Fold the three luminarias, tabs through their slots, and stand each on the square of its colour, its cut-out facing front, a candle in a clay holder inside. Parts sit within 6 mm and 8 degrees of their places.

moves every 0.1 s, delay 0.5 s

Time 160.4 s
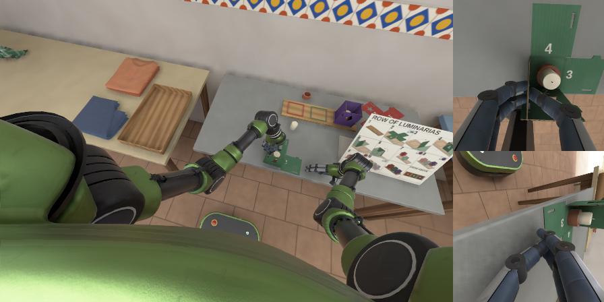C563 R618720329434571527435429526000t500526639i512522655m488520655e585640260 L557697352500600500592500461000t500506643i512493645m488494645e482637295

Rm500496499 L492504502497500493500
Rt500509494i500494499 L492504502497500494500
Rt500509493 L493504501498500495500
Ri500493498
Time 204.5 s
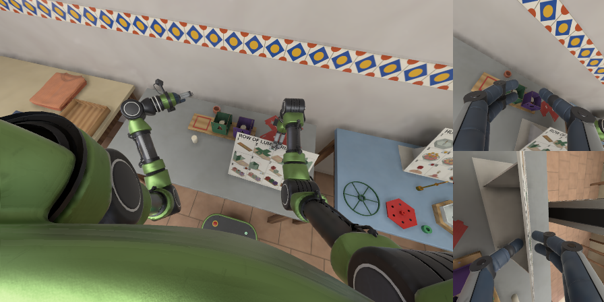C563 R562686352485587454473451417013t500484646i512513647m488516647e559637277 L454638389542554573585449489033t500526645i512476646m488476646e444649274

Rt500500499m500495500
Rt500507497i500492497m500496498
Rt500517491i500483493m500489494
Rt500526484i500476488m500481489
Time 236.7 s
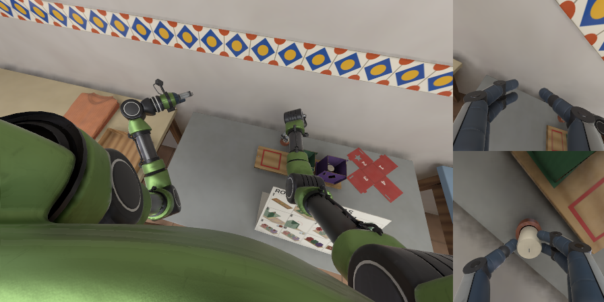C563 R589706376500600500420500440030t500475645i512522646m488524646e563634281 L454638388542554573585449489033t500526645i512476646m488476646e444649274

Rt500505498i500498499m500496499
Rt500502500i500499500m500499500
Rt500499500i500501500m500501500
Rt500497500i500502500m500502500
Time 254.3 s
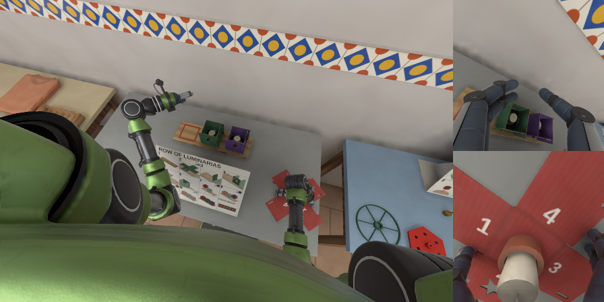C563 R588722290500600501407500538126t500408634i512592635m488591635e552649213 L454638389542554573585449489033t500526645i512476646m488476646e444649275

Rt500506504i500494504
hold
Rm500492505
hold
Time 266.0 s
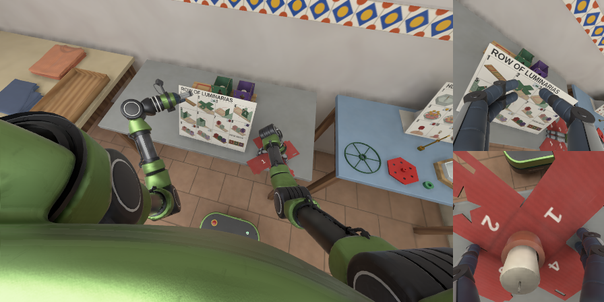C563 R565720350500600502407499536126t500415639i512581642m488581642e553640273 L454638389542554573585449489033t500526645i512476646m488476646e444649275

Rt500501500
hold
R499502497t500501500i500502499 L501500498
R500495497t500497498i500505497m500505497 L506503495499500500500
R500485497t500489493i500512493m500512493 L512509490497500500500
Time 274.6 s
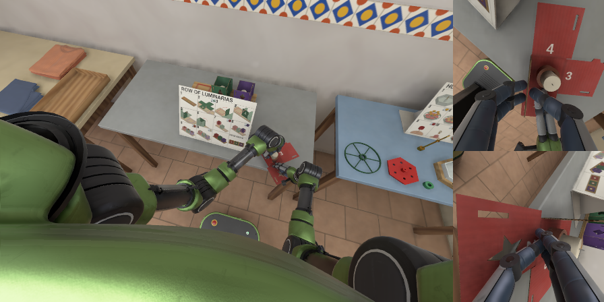C563 R573721333456569558457427554000t500521639i512519656m488520657e557650233 L556697345500600500591500540003t500510644i512490646m488490646e474644281

R501508495m500463486 L501501500
Rt500515487i500463488m500462486 L501503500
R501505496i500462487m500461486
R500501498i500461487m500461485
R500498499t500515486i500460487m500461486 L500503499
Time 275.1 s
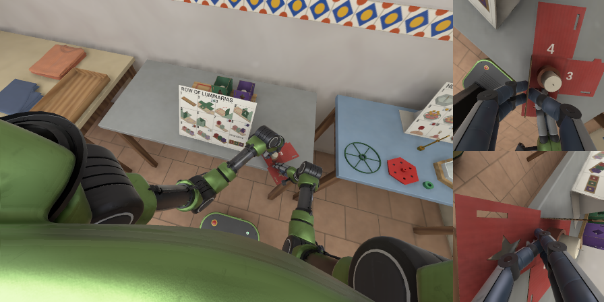C563 R573721333456569558457427554000t500519640i512518657m488517657e557650233 L556697344500600500592500540000t500505642i512493644m488493645e474645281

R500495500m500461485
R501491499i500486497m500485496
R501487496i500498500m500499500
R504488488t500518485i500504501m500503501
R508491477t500517486i500502500m500501501
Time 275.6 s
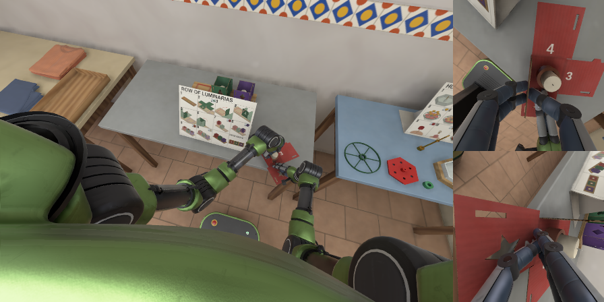C563 R572720334456569557457428554000t500517641i512515657m488513656e557650234 L556697345500600500592500540000t500505642i512493644m488493645e474644281

R513496463t500516487i500502500m500499500
R516498454t500515488m500499500
R519500448i500501500m500499500
R519501447t500514489i500499500
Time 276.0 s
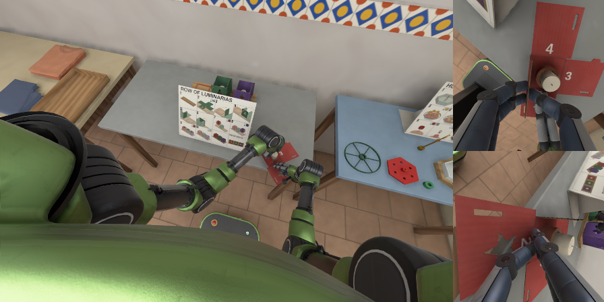C563 R572717332457570556457429556000t500517640i512515657m488515657e556650232 L555697344500600500591500540000t500505642i512493644m488493645e473644281

R518504450i500500499
R514508457t500513490
R508516471
R502524483i500497499 Lt500481489i500517492m500519490
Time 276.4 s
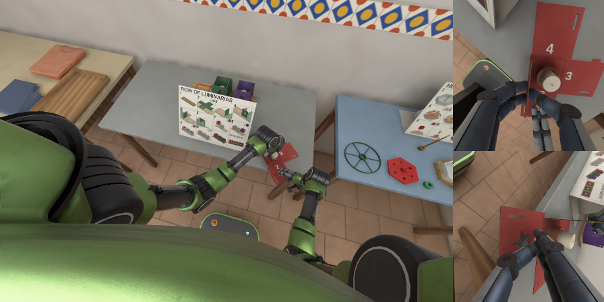C563 R578716319457570556457429556000t500519639i512517657m488520658e551650223 L555697344500600500592500540000t500505642i512493644m488493645e474644281

R499526492t500513491i500498500
R498523497
R498514499i500498501m500496499
Rt500512491i500495500
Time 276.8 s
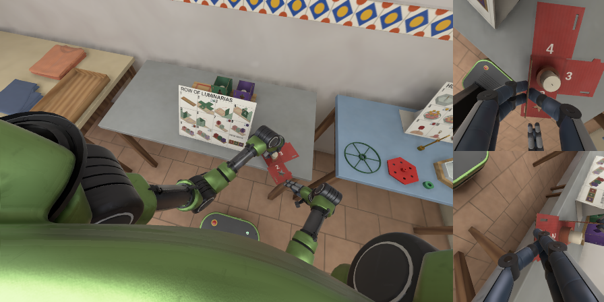C563 R583718304456570556457429556000t500520639i512516656m488521658e545649218 L555697345500600500592500540000t500505642i512493644m488493645e474644281

R499502499i500496500m500497498
Rt500512492i500499500m500494498
Ri500499499m500494498
hold
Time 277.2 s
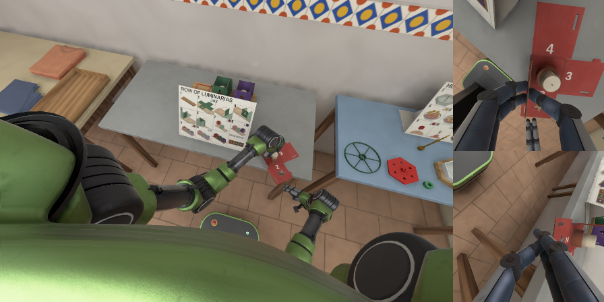C563 R583726302456570556457429556000t500521640i512517656m488522658e545649218 L555697345500600500592500540000t500506642i512493644m488493645e474644281

R498499504i500498499m500490498
R495499512t500510493i500494498m500494500 L500503499
R491498519i500493497
R489497523i500493498m500490499
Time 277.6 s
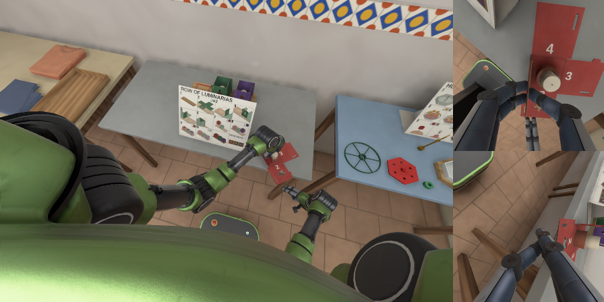C563 R583727302457570556457429556000t500522640i512521658m488520656e545649218 L555697345500600500592500540000t500506642i512493644m488493645e474644281

R489490520t500509492i500496499m500492500 L500503499
R492478514i500496500m500493500
R494469509m500493499
R495464507t500510492i500496501m500497500
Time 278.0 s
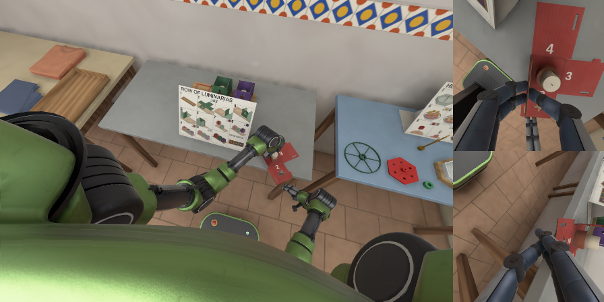C563 R582727305457571556457429556000t500523640i512519656m488522657e547649219 L556697345500600500592500540000t500506642i512493644m488493645e474644282

R494464509m500496499
R494464512i500493499m500499499
R492467517t500511493i500495499m500495498
R491470520i500495499m500494498
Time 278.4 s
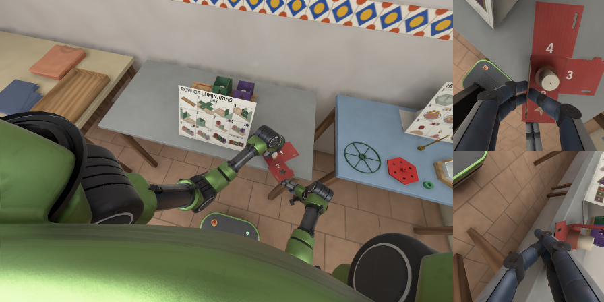C563 R579721311457571556457429556000t500522640i512518656m488523658e548649219 L556698345500600500591500540000t500506642i512493644m488493644e474644282

R490475522t500511492m500495498
R490480520m500493498
R492485516i500494499m500493499
Rt500509493i500494498m500489498
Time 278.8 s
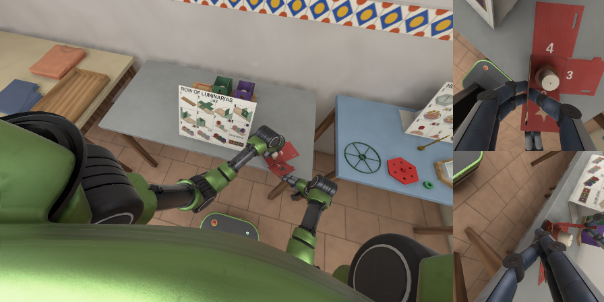C563 R577710314457571556457429556000t500522641i512518657m488524658e548649219 L556698345500600500591500540000t500506642i512493644m488493644e474644282

Rm500489498
Rt500510493i500493498m500493500
Ri500495499m500494500
hold
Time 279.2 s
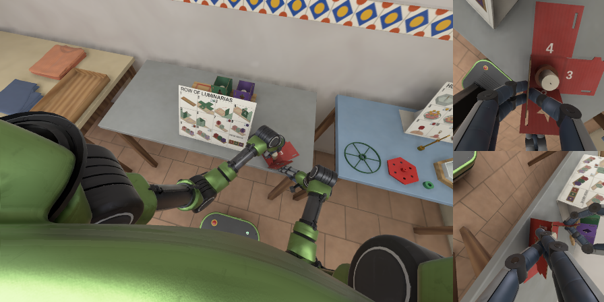C563 R574702321457571556457429556000t500524640i512520657m488521656e552650223 L556698345500600500591500540000t500506642i512493644m488493644e474644281

Rt500509492i500495500m500492500 Lt500482490m500520490
hold
Rt500509491i500494500 L500503499
Ri500492499m500495500 L501503499
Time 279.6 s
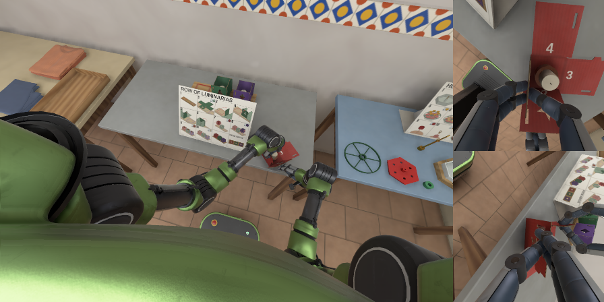C563 R573701322457571556457429556000t500524640i512519656m488522657e552650223 L556698345500600500591500540000t500506642i512493644m488493644e474644281

Rt500510492i500493500m500497500
Ri500495500m500495499 L500503499
Ri500495499
Rt500511492i500497499m500497499
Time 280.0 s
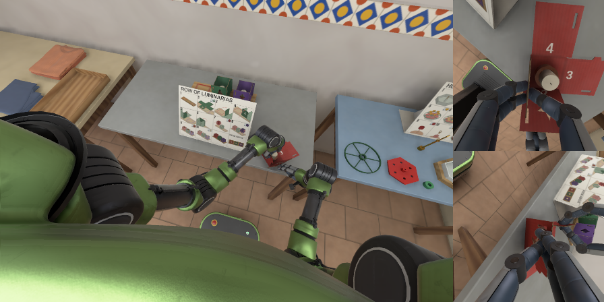C563 R573701322457571556457429556000t500523640i512519657m488523658e552650223 L556698345500600500591500540000t500506642i512493644m488493644e474644281

Ri500496499m500498499
Rt500512492i500496498m500497499
Rt500511493m500497500 L500503499
Rt500511493m500496500
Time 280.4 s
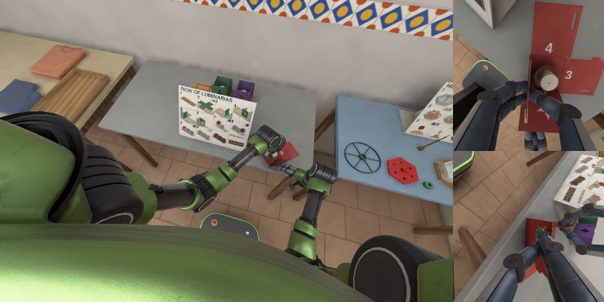C563 R573701322457571556457429556000t500522641i512521658m488523658e552650223 L556698345500600500591500540000t500506642i512493644m488493644e474644282

R499498503i500498498
R499496509i500497498m500495500
R498495514t500509493i500496499
R497495515t500507494i500496500
R496496514t500509491m500494499
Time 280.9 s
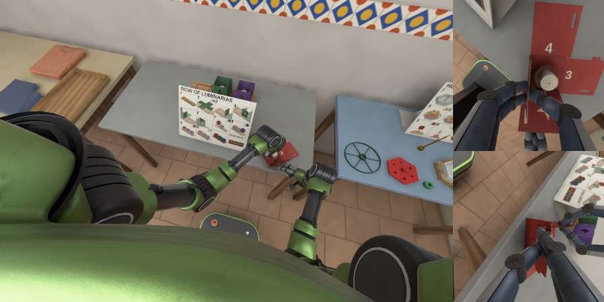C563 R573701322457571556457429556000t500524640i512520657m488523657e552650223 L557698345500600500591500540000t500506642i512493644m488493644e475644282

R496496512t500509493
R495497511t500509493i500496501m500495498
R494498510m500495498
R495498509i500495500
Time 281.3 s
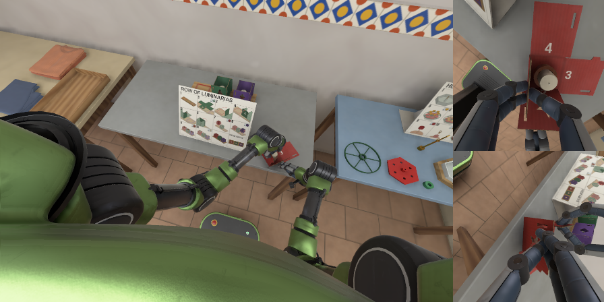C563 R573700325457571556457429556000t500525640i512520655m488526658e554650226 L557698345500600500591500540000t500506642i512493644m488493644e475644282

Ri500496499m500495499
R501498500i500496499
R507497494i500497499m500496500
R514495488i500496498
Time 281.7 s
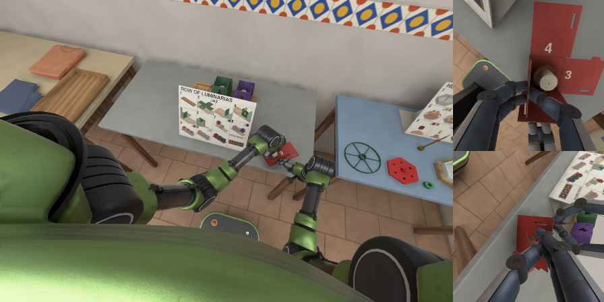C563 R572699330457571556457429556000t500525640i512521657m488523657e555650229 L557697345500600500591500540000t500506642i512493644m488493644e475644282

R520494481t500509494m500495500
R522493479i500495498m500495501
R520494481i500496499
R515495487i500496500m500495500
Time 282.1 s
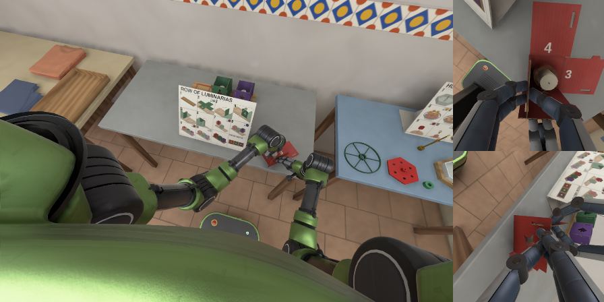C563 R571698331457571556457429556000t500525640i512521657m488522656e555650230 L557697345500600500591500540000t500506642i512493644m488493644e475644282

Rt500507494m500494499
Rm500493499
Ri500496500m500495499
Ri500496501m500494498
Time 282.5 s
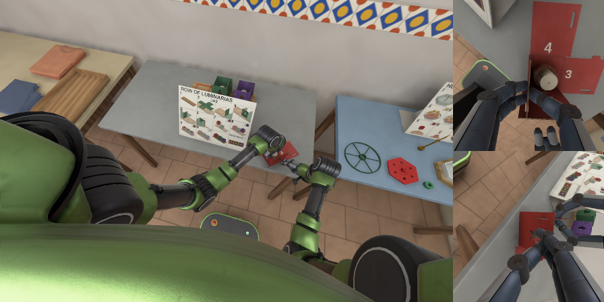C563 R578696325457570556457429556000t500526640i512520655m488526658e554650228 L557697345500600500591500540000t500506642i512493644m488493644e475644282

hold
Rt500508494i500496500m500495499
Ri500496499m500494499
R499499497500498500500i500496499m500495500
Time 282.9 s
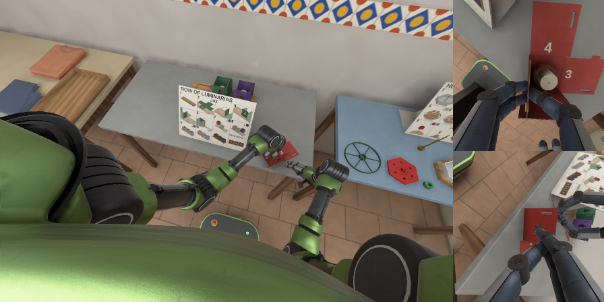C563 R581696323457570556457429556000t500525640i512521656m488525657e554650227 L557697345500600500591500540000t500506642i512493644m488493644e475644282

R497498492500495500500
R496496486500491500500i500496499m500495500 L499502499500501500500
R495494480500487500500i500496498m500494500 L499500499500502500500
R502496481500484500500 L499499500500506500500
R513499487500482500500t500508495i500495498m500495500 L499499501500510500500
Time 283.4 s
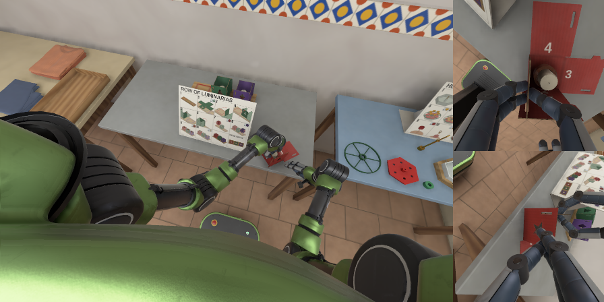C563 R581696323456571556457429556000t500525640i512522657m488523656e554650227 L557697345500600500591500540000t500506642i512493644m488493644e475644282

R529504497500483500500t500508494i500496499m500495500 L499500502500515499500
R544509507500484500500 L499500504500519499500
R554513514500485500500t500509491i500496500 L499500505500521499500
R558514517500486500500t500507494m500494499 L499500505500523500500
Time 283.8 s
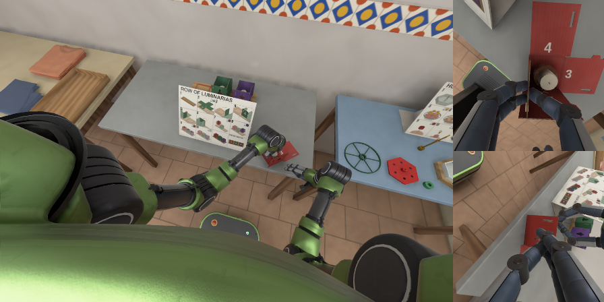C563 R580694317449571550450429550000t500525640i512521656m488524657e553650226 L557697345500600500592500538000t500506642i512492645m488494644e475644282

R558515518500487499500i500496501 L499500505500523500500
R557515517500488499500m500495498 L499500505500524500500
R548519515500489499500i500496501m500495498 L499500504500524500500
R536523513500492499500i500496500m500495499 L499500504499524500500
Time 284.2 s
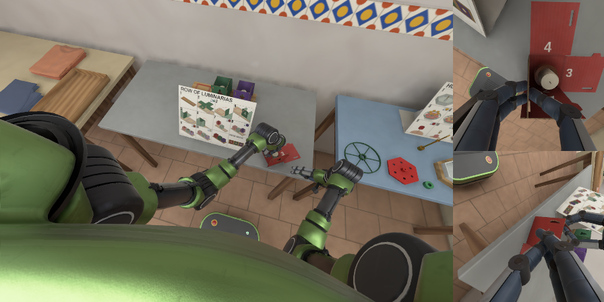C563 R592697318440570539442429538000t500526640i512521655m488526658e561650236 L557697346500600500598500519000t500506642i512492645m488494645e475643284

R522530511500495499500t500508494i500497500m500493499 L499500505499522500500i500518491m500519489
R510535509i500496499m500495500 L498500505499521500500
R503536507m500493500 L498500503500518499500
R499531505500500498500t500509494i500496498m500495500 L498500502500514499500
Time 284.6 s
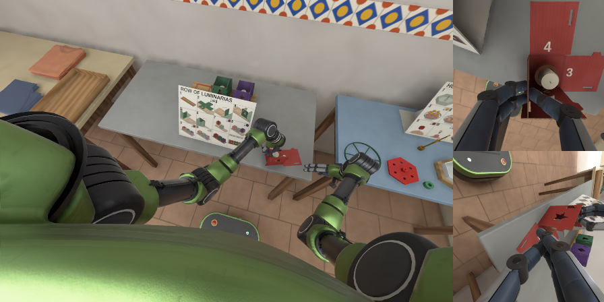C563 R611703324434570529437428529000t500525640i512522657m488523656e576645251 L556697348500600501600500492000t500506642i512492645m488494644e477641288

R499522503m500495500 L499501501500509500500
Ri500496498m500495500 L499503501500505500500
R499504500t500508494i500496499m500495500 L498504500499502499500
L495504501499501497500
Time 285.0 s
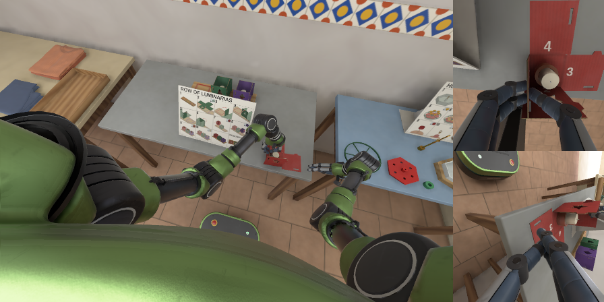C563 R617714327433570526436428526000t500525640i512522657m488523657e583641258 L556697350500600500594500467000t500506642i512492645m488494644e480639292

Rt500507493i500496500m500494499 L493504502498500495500
Rt500507494m500494499 L492504502497500494500
Ri500495501 L492504502497500493500
Rt500508494m500495498 L491504502497500493500
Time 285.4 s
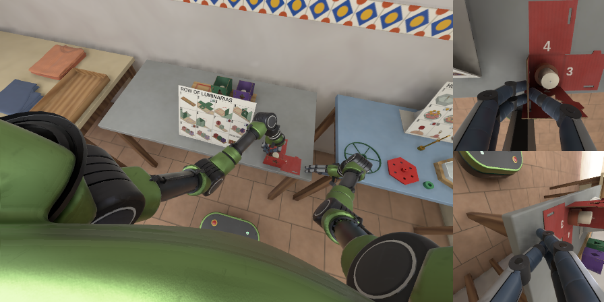C563 R617720328434570526435429526000t500526640i512521656m488526658e585640260 L556697350500600500591500459000t500506642i512492645m488495644e481638294

Ri500496500 L492504502497500493500
Ri500497499m500494499 L492504502497500494500
L494504502498500495500
hold
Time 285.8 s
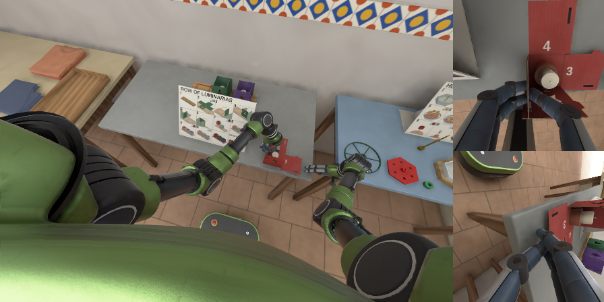C563 R617720328434571526434429526000t500526640i512521656m488525657e585640260 L555698351506600498591494459000t500506642i512492645m488495644e479638294

Ri500495498m500493499 L497503500
Rm500493500 L498503499499499500500
Ri500494498m500494500
Ri500496499m500493500
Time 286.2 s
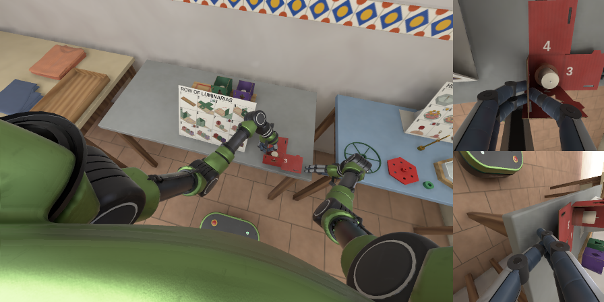C563 R617720328434571526434429526000t500526640i512522657m488523656e585640260 L553698352514599495590485459000t500506642i512492645m488495644e476639294

R499499500i500496500m500495500
Rt500508493 L499503499500500500500i500519490m500518490
hold
R498499501t500508492i500496501m500494499
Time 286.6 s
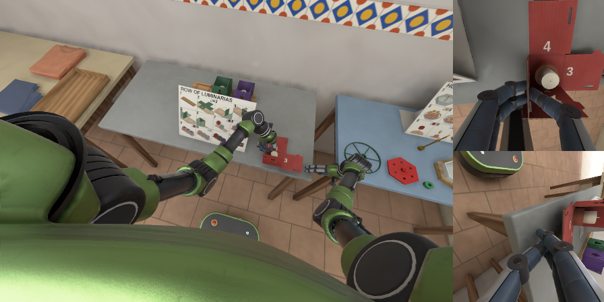C563 R617720328434571526434429526000t500526640i512520655m488524657e585640260 L553698352516599494590483460000t500506642i512492645m488495644e475640294

Ri500496500
Rt500509493m500495498
Ri500497499
Ri500497499m500495498
Ri500497498m500495499
R498499500i500495498
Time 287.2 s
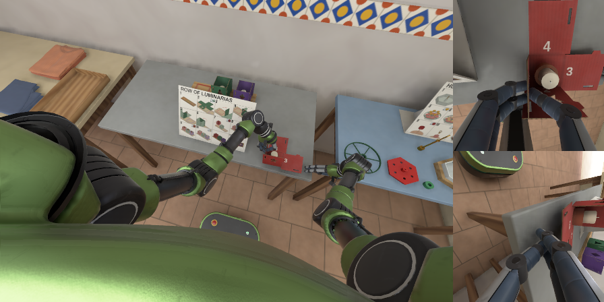C563 R617720329434571526434429526000t500525639i512521657m488524657e585640260 L553698352516599494590483460000t500506642i512492645m488495644e475640294

R493499505500498500500t500508494i500496498 L498503499
R486499511500497500500m500494500
R479498517500495500500t500508494i500496499
R475496519500494500500i500496500m500494500
R477487516t500508493m500494499
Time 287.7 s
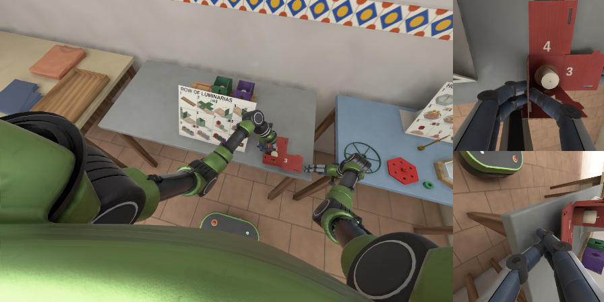C563 R617720329434571526434429526000t500526639i512521656m488523656e585640260 L553698352516599494590483460000t500506642i512492645m488495644e475640294

R481478511i500496501m500493499 L499503499
R483470507t500508492m500495499 L501503498501500502500
R482468506m500493498 L503502497501500504500
R479468506i500496499m500495498 L505502497502500506500
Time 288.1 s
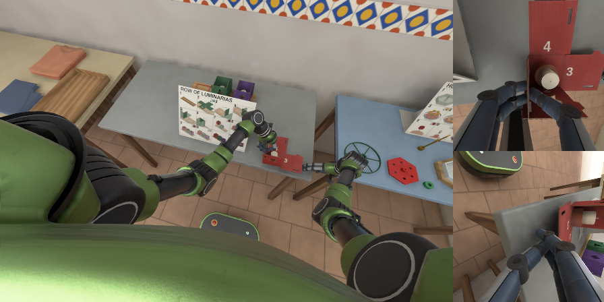C563 R612720332433571524433429524000t500526639i512520655m488524657e583639263 L553698352516599494590483460000t500506642i512492645m488495644e475640294

R476471507500499501500t500509493m500495499 L507502497502500507500
R473475508i500495498 L507502497503500508500
R471479509i500497499m500495500 L507502497503499507500
R473484508i500497499m500495500 L507502497503499507500
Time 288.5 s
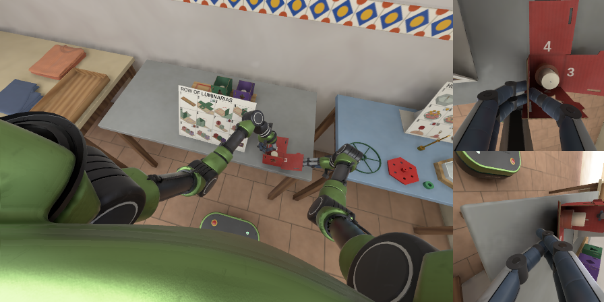C563 R607714336433571522433429522000t500525639i512521656m488523656e581641262 L553698352515599494590484460000t500506642i512492645m488495644e475640294

R477488507t500509494i500497499m500495500 L506502497502500506500
R481493505
R484496504i500496499 L501502499501500502500
R485497504t500508493m500493499
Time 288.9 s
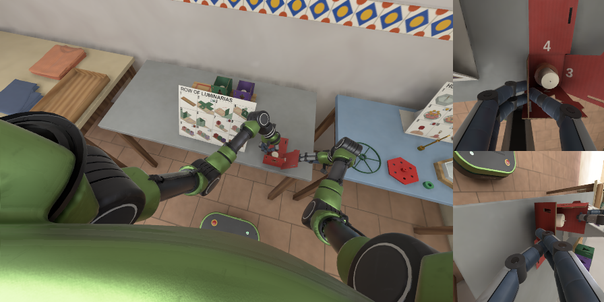C563 R598703339433571521433429521000t500525639i512520655m488523656e575643260 L555698351507600497591493459000t500506642i512492645m488495644e479638295

R486497503i500496500m500494499
R490498502t500508492m500493498
R495498501i500496501
R503498499t500509491m500496499 L499501499
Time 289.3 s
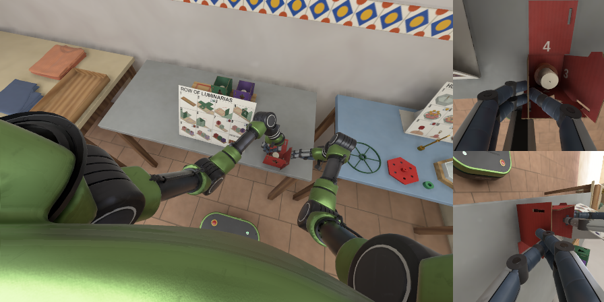C563 R591700341432571521433429521000t500526639i512520655m488524656e573644259 L557697351501600500591499459000t500506642i512492645m488495644e481637295

R512496496t500509492i500496500m500496499 L499500499
R522494493i500496499m500496500
R527492491
R526492491t500509493
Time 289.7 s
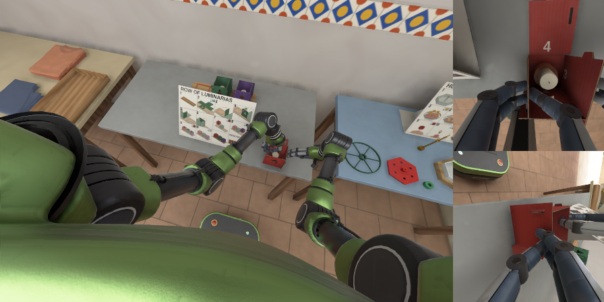C563 R587699342432570521433429521000t500526639i512520655m488522656e571644259 L557697351500600500591500459000t500506642i512492645m488494644e481637295

R521493492i500497499
R513496494
Rt500509493i500497498 L499500500
R501499499
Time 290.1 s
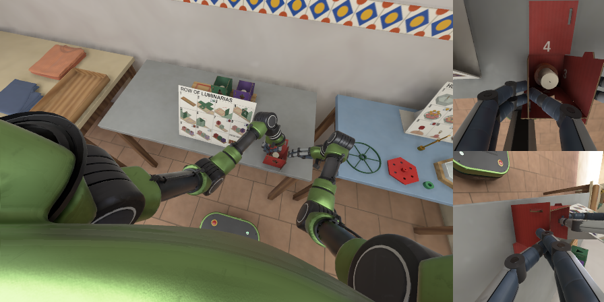C563 R592698341432570521433429521000t500525639i512521656m488522656e573643259 L557697350500600500591500459000t500506642i512492645m488495644e481637294

Rt500509494i500496498m500495499
Rt500509493i500496499
Ri500496500m500495498
Lt500490496i500510496m500509496
